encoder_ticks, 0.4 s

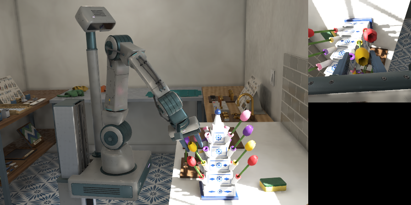R joints 7 3 -33 126 40 60 23, 406 -130 1161, 33 41 -85, -93 1 -36, 44. Torso joints 609. Base. Camera 477 -1297 1608, -18 96 -23, 98 17 -4
2127,2080,1672,3480,2502,2726,2309,44,609,0,0,2048

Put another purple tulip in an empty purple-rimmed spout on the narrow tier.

2132,2036,1668,3456,2454,2771,2358,44,609,0,0,2048
